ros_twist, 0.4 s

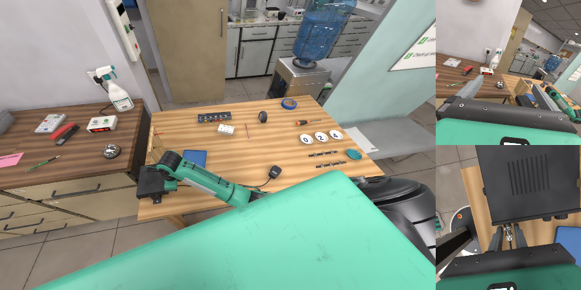R 440 88 866, 3 19 -98, 99 -17 0, 24. L 363 613 1222, 84 -54 -7, -52 -83 21, 110. Base. Head -20 53. Camera 122 -23 1531, 57 -21 -80, -34 -94 0

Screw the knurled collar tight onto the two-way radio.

right_twist: {linear: {x: -0.014, y: 0.002, z: 0.005}, angular: {x: -0.39, y: 0.06, z: 0.00}}
right_gripper: {position: 0.024}
left_twist: {linear: {x: 0.001, y: 0.001, z: -0.001}, angular: {x: 0.00, y: 0.00, z: 0.00}}
left_gripper: {position: 0.110}
cmd_vel: {linear: {x: 0.000, y: 0.000}, angular: {z: 0.000}}
head: {pan: 0.00, tilt: 0.00}
